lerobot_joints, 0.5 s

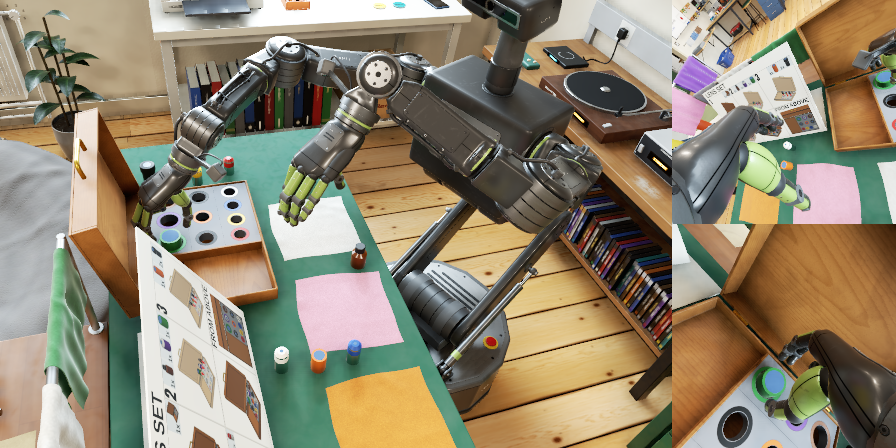R joints 104 30 -107 59 83 -58 42, 692 -246 849, -2 3 -100, 99 -14 -2, 58, tips 15 11 124, 24 83 126, 7 85 126, -10 40 66, -21 39 59. L joints 113 14 -76 77 -106 97 -120, 544 19 1047, 0 0 -100, -100 0 0, 96, tips 15 12 123, 21 -106 124, 4 -106 125, -13 -107 122, -28 -104 102. Torso joints 237. Base. Camera 991 526 1635, -51 -51 -69, -76 65 8
{"right_j1.pos": 103.6, "right_j2.pos": 30.4, "right_j3.pos": -107.1, "right_j4.pos": 59.1, "right_j5.pos": 83.1, "right_j6.pos": -58.3, "right_j7.pos": 42.1, "right_grip.pos": 61, "right_thumb_x.pos": 15.0, "right_thumb_y.pos": 10.5, "right_thumb_z.pos": 124.2, "right_index_x.pos": 23.9, "right_index_y.pos": 82.7, "right_index_z.pos": 125.6, "right_middle_x.pos": 6.8, "right_middle_y.pos": 84.6, "right_middle_z.pos": 125.8, "right_ring_x.pos": -9.8, "right_ring_y.pos": 40.3, "right_ring_z.pos": 65.6, "right_little_x.pos": -21.4, "right_little_y.pos": 39.3, "right_little_z.pos": 59.1, "left_j1.pos": 112.8, "left_j2.pos": 14.1, "left_j3.pos": -75.6, "left_j4.pos": 76.8, "left_j5.pos": -106.0, "left_j6.pos": 97.2, "left_j7.pos": -120.0, "left_grip.pos": 100, "left_thumb_x.pos": 15.0, "left_thumb_y.pos": 12.0, "left_thumb_z.pos": 123.1, "left_index_x.pos": 21.1, "left_index_y.pos": -105.6, "left_index_z.pos": 124.2, "left_middle_x.pos": 3.9, "left_middle_y.pos": -106.2, "left_middle_z.pos": 125.3, "left_ring_x.pos": -12.6, "left_ring_y.pos": -106.9, "left_ring_z.pos": 121.5, "left_little_x.pos": -28.2, "left_little_y.pos": -104.4, "left_little_z.pos": 102.2, "t1.pos": 236.8, "forward.pos": 0.0, "left.pos": 0.0, "turn_left.pos": 0.0}

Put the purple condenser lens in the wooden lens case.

{"right_j1.pos": 110.4, "right_j2.pos": 40.7, "right_j3.pos": -106.6, "right_j4.pos": 68.6, "right_j5.pos": 83.5, "right_j6.pos": -63.8, "right_j7.pos": 41.7, "right_grip.pos": 60, "right_thumb_x.pos": 15.1, "right_thumb_y.pos": 10.5, "right_thumb_z.pos": 124.2, "right_index_x.pos": 23.9, "right_index_y.pos": 83.6, "right_index_z.pos": 125.6, "right_middle_x.pos": 5.8, "right_middle_y.pos": 83.3, "right_middle_z.pos": 125.7, "right_ring_x.pos": -9.9, "right_ring_y.pos": 40.4, "right_ring_z.pos": 65.5, "right_little_x.pos": -21.3, "right_little_y.pos": 39.5, "right_little_z.pos": 59.1, "left_j1.pos": 112.9, "left_j2.pos": 14.0, "left_j3.pos": -75.5, "left_j4.pos": 76.7, "left_j5.pos": -106.0, "left_j6.pos": 97.2, "left_j7.pos": -120.1, "left_grip.pos": 100, "left_thumb_x.pos": 15.0, "left_thumb_y.pos": 12.0, "left_thumb_z.pos": 123.1, "left_index_x.pos": 21.1, "left_index_y.pos": -105.6, "left_index_z.pos": 124.2, "left_middle_x.pos": 3.9, "left_middle_y.pos": -106.2, "left_middle_z.pos": 125.3, "left_ring_x.pos": -12.6, "left_ring_y.pos": -106.9, "left_ring_z.pos": 121.5, "left_little_x.pos": -28.2, "left_little_y.pos": -104.4, "left_little_z.pos": 102.2, "t1.pos": 236.4, "forward.pos": 0.0, "left.pos": 0.0, "turn_left.pos": 0.0}
